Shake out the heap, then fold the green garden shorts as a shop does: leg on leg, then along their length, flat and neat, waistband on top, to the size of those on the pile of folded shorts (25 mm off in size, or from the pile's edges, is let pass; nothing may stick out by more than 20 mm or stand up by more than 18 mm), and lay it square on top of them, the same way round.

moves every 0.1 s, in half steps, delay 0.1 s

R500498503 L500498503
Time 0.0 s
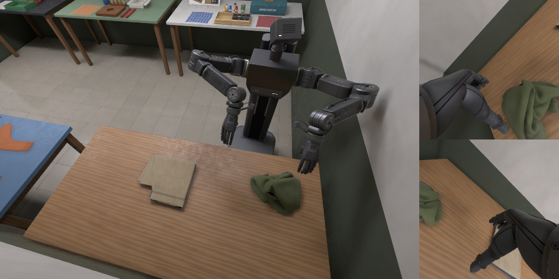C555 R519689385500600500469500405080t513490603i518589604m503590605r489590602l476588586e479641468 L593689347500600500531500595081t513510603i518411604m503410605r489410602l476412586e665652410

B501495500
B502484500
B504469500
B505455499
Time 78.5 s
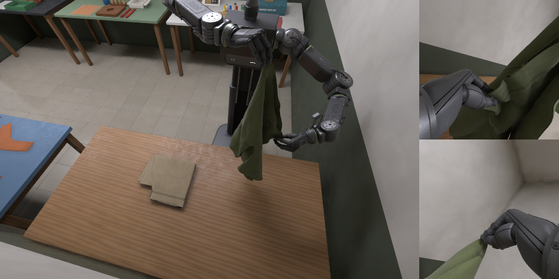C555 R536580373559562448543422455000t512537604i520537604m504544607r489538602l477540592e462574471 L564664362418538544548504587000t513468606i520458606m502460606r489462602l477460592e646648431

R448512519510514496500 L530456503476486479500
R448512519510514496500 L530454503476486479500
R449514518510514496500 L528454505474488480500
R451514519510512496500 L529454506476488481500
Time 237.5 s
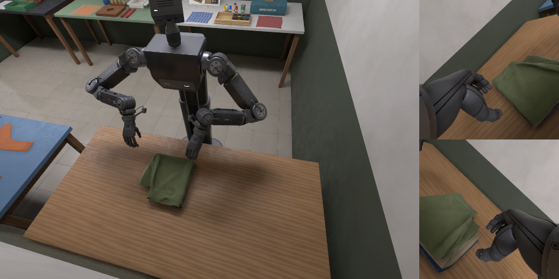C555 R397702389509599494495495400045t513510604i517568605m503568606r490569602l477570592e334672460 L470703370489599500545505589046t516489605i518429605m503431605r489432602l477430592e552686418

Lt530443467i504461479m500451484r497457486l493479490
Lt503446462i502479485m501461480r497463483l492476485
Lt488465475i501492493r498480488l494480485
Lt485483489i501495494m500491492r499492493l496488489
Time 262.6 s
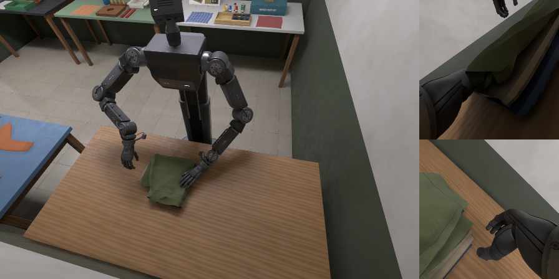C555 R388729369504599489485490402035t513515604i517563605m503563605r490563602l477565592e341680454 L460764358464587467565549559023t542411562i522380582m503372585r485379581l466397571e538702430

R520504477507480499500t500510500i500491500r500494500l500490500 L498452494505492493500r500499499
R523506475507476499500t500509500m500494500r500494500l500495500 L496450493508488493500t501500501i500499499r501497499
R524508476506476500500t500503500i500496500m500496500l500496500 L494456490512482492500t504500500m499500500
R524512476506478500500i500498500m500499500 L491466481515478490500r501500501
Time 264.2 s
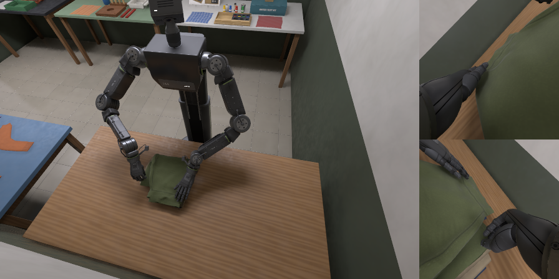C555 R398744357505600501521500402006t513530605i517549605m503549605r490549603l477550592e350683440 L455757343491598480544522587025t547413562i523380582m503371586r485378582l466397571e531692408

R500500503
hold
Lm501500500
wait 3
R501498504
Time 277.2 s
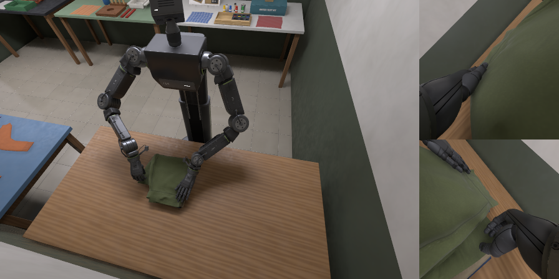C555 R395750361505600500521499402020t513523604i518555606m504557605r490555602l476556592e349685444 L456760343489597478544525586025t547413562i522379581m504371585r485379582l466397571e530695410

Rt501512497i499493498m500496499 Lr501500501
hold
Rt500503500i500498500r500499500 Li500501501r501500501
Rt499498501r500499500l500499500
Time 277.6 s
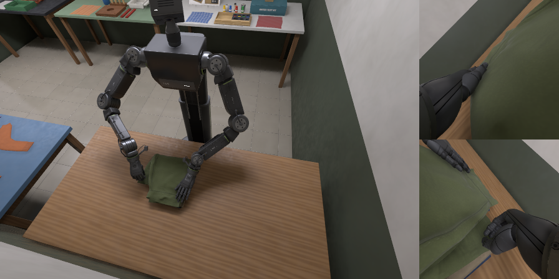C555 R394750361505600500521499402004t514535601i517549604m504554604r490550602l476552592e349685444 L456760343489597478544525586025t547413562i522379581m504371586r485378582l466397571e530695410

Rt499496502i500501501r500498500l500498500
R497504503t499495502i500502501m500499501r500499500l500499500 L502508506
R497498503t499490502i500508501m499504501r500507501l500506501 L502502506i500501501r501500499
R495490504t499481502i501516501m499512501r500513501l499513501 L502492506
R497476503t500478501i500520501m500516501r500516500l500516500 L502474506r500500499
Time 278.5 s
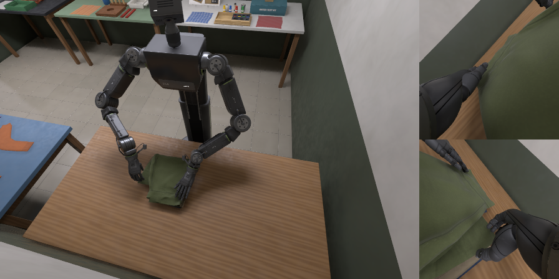C555 R394745361505600501521499402050t513509605i517571605m503571605r489569603l476569592e347683445 L456755344490597479544523587017t547413562i522380582m503385598r486382586l466397571e533693409

R505468514476494497500 L493474541488496505500m500491493
R506472516472492495500 L489482552487496506500m500488490r500497496
R509476519472492495500 L486486563487496506500m500490491
R511480522471492494500 L484488573487496506500m500492492r500501500e510524545
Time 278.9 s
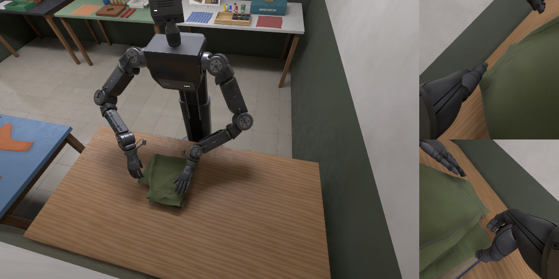C555 R395739363508599487524485404050t513508605i517571606m503571605r489571602l477572592e343682452 L454749351487595472541530586022t547413562i522379581m503377592r485381585l466397571e536696416

R514486525472494495500 L482490580487496506500r500498497e507524547
R513490524475494495500 L482492582488498505500
R511492522478494496500 L482496577491498505500
R510496518483496496500 L486498560493498504500
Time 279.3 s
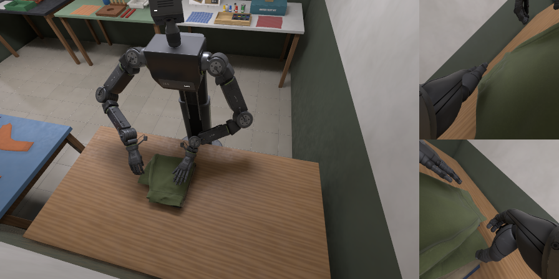C555 R397736366511595472527470409050t513508605i517571606m503571605r489571602l477572592e343685460 L451748364485593465538538584025t547412562i522379581m503371586r486381586l466397571e537700424

R506500513489498496500 L490500540
R504500507494498500500 L496500522
R503500503 L498500510498500501500
hold
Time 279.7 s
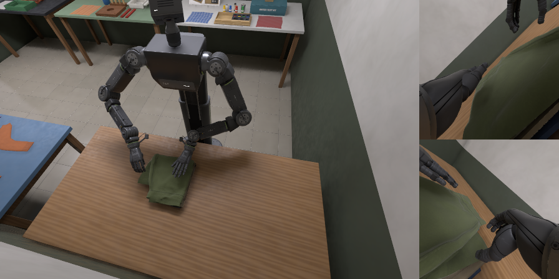C555 R398736368513593466528463411050t513508605i517571606m503571605r489571602l477572592e343686463 L449748370484591463537541584025t547412562i522379581m503371586r486381585l466397571e537701427

hold
hold
Rt501500500i500501500
Rt518510500i501511499m500505501r500502500
Rt539530492i502526494m500522500r499510500l499504498
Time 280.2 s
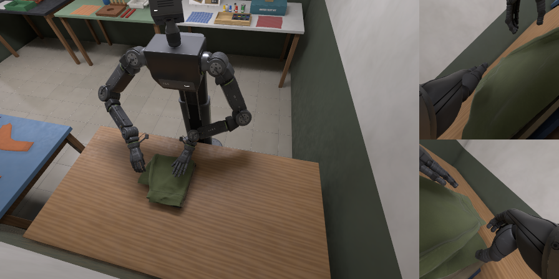C555 R398736368513593466529463412050t514508605i517572606m503571605r489571602l477572592e343686463 L449748370483591463537541583025t547412562i522379581m503371586r486381585l466397571e537702428

Rt544549478i504536486m500542492r498527496l495513494
Rt524559465i504534480m500544485r497540486l492521489
Rt497552465i502520486m500530484r497532485l492524484
Rt486531479i501509492r498518489
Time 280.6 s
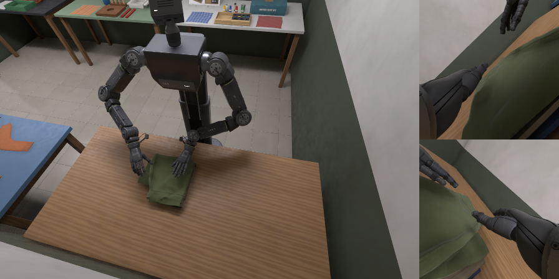C555 R398736368513593466529463412032t561573571i522615587m503621593r486611592l469594581e343686463 L449748370483591463537541583025t547412562i522379581m503371586r486381585l466397571e537702428

Ri501506494m500508492r499508493
Rt492505498r499507494l499503496
R503502503l499502497 L500500503
R505506503497500500500i500501498 L497500508
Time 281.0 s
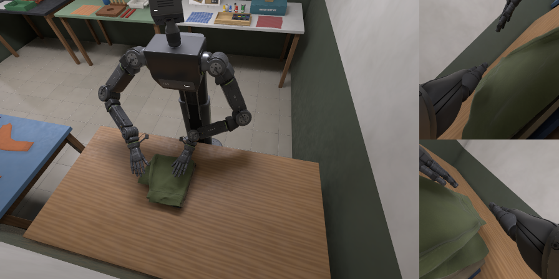C555 R398736368513593466529463412025t547587563i523621581m503629586r485621583l467602573e343686463 L449748370483591463537541583025t547412562i522379581m503371586r486381585l466397571e536702428

R511516506496500498500 L493502517497500500500
R518530508492498497500i499500500r500501499 L487504527494500502500
R523546511487498498500i500500501r501500500 L482510537491498505500
R525560513485498498500r500499500 L479516540488498505500
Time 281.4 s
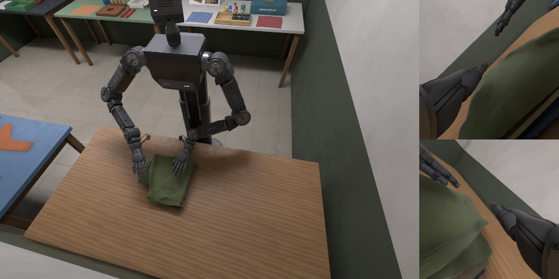C555 R400740368514591462529460413025t546587563i522621581m503629586r485622582l466603572e347691465 L447748374482590460536544582025t547412562i522379581m503371586r486381585l466397571e535703431

R522566513485498498500i500499500r500499500 L482524540488498505500
R514570509486498496500i500501499 L486532533490498504500e483514526
R507572508490498498500 L493540525
R500570506i500501498 L499548517496500501500
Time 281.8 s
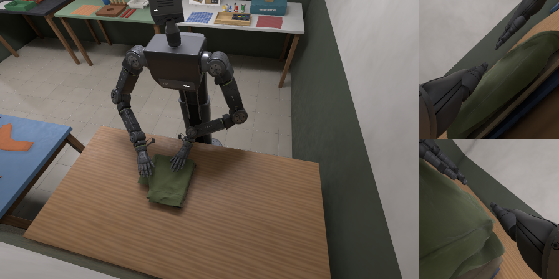C555 R403752370517588455529452417025t546587563i522621581m503629586r485621582l466603572e356699471 L444753379481587455534549580025t547412562i522379581m503371586r486381585l466397571e532706436

R495562504i500501498 L501552513498500501500
R495546504i500499500 L502544509
R495528504 L502532506
R498514504 L501516504
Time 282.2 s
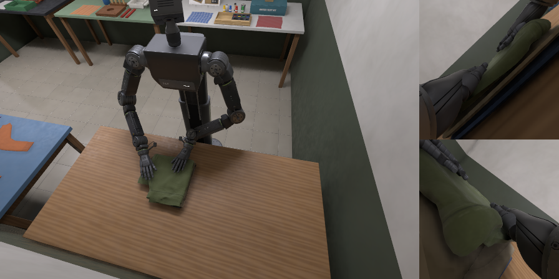C555 R402761370517587454530451418024t546587563i522620581m503629586r485621582l466603572e362703471 L444761381481587454534550580025t547412562i522379581m503371586r486381585l466397571e529708438

hold
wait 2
R500500500 L500502500t500500501
R500506500t501500499 L500508500
R500512500 L500510500
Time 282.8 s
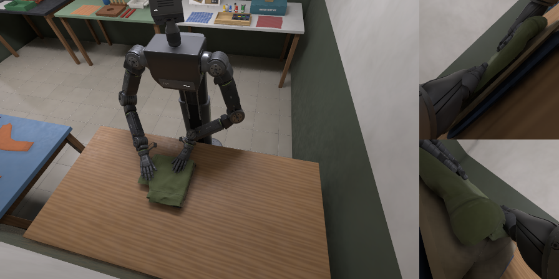C555 R402762370517587455530452418024t546587563i522620581m503629585r485621582l466603572e362703471 L444762381480587454534550580025t547413562i522379581m503371586r486381585l466397571e529708438

R501516502 L501512502t497499501
R501516502 L501512502t496499501r500501500
R501518502 L501512502r499497496
R500516500i500500501 L500510500t500501500r499500499
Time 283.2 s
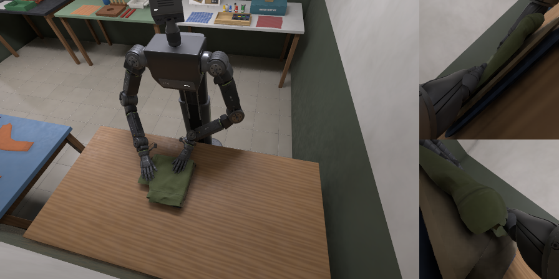C555 R402763370517587454530451418024t547588562i522620581m503629585r485621582l466603572e363704471 L444763381480587454534550580024t544412563i522379581m503371586r486381585l466397571e528708438

R500514500t500499501 L500512500r499497494
R499516498 L500512500t504502500r499499497
R499516498t501499502 L500514500t506502501r499499497
R500518500t502498502m501499501 L500514500t505502501i500501501r499499496
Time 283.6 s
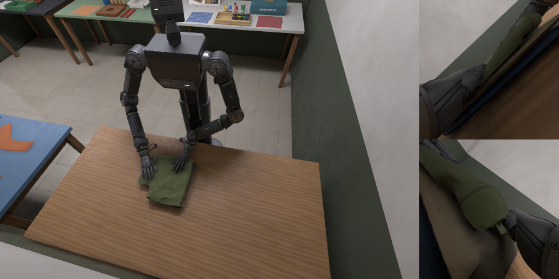C555 R402764370517587455529451418024t545588561i522621581m503629585r485621582l466603572e364704470 L444764381480586454534551580024t543412561i522379581m503371585r486379583l466396571e528708438

Rt502498502 L499514498t505503502
R499518498t502498502m501499502 L499514498t505503502r499498494l500501501
Rt503498502i500498502 L499516498m500501501r499499497
R499520498t503498502m500498502 Lt506504503r500501502
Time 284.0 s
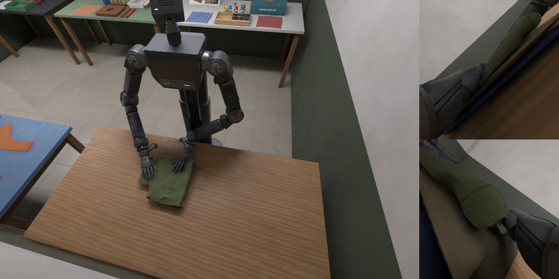C555 R402764370518587455529451418025t545588562i522621581m504630585r485621582l466603572e364704470 L444765381480586454533551580024t545411561i522379580m504370585r485377578l466396571e528708438

Rt503498502m500499501 L499516498i500502502l500501502
Rt503498502m500499501 L499518498m500502502r501502504
Rm500498502 Lt506504504l501502502
Li500502502r501502504l501502502
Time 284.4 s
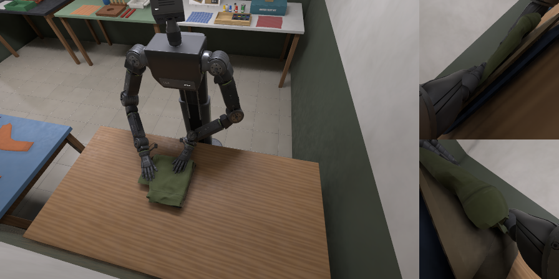C555 R402764371518587454529451418025t546588562i522621581m504630585r485621582l466603572e364704470 L444765381480586453533551579024t546412561i523379581m504371585r485378580l466396571e527708438

Lt505505504r501501503
Lt502503504i500502503l500502502
Lt500503505
Lt502504504m500501502
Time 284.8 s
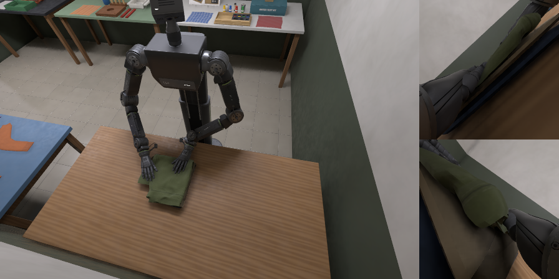C555 R402764370518587455529451418024t546588562i522621581m504629585r485621582l466603572e364704470 L444765381479586453533551579025t548412562i523379581m504371585r485378582l467397571e527708438

Ri501498502 Lr500501501
Rt503497503 Lt505505504
Lr500501500
R497518497 L500516500m500501501r500501500
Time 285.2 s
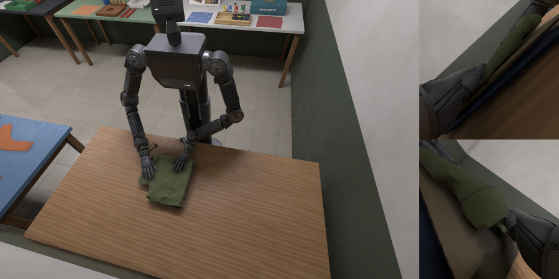C555 R402764370518587454529451418025t547587563i523620581m504629585r485621582l466603572e364704470 L444764381479586453533551579025t546413562i523380582m504371586r486379583l467397571e528708438

R497512497 L500510500m500501500r500501500
R497502500 L500502500r500501500
R498484501498500504500i500499502 L502484499503500495500i500501501r500501499
R501466504498500504500m500498502 L502468499t505504503r499501499
R504458510498506504500t501499501 L506460498r499501498
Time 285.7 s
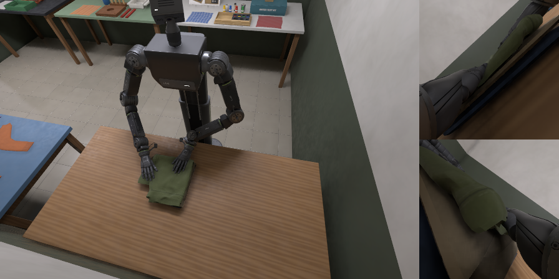C555 R402763370517588455529452417025t548586564i523620582m504628586r485621582l466603572e362703472 L445763381480587454534550580026t548415564i523381583m504372586r486380585l467398572e529708438

R510460521497514503500i500500499m500501500 L516460497500496497500t502501501i500499499m500499500l500499499
R517468535497524503500t499502498m500502499 L533466495t498497498r500498497
R525478550497534503500t498502498i500501498 L549474492500492500500t496496497r500498499
R529486560496538501500m500501499 L562484486500492500500r500500501e544478496
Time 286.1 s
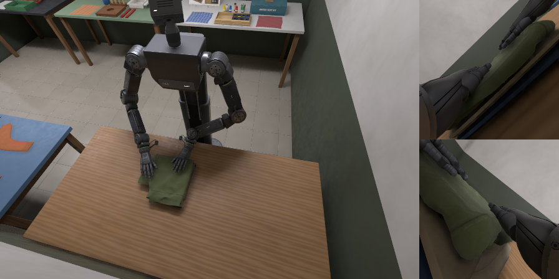C555 R404756374512587453523451416026t548586564i523620582m504629586r485621582l466603572e368706481 L448757380483587454533549581028t550415565i523380582m504371586r485379582l467397572e534706438

R527494564497542500500m500502498 L566492485500492500500m500499499r500499500
R523508560498542501500 L562508486500494500500
R518526551498542501500 L553524488
R512540538500530503500 L539540493m500499499
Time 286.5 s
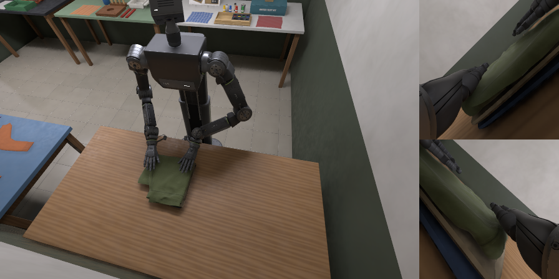C555 R408756384500587450502450413025t547587563i523620581m504630585r485621582l466603572e394710497 L458756377484587454529549582026t547413563i523380582m504370585r485378582l467397572e541703438

R505548524501518502500 L526544496
R501542513 L511540498
R495532507 L503530500
R495518504 L500518500t499500500
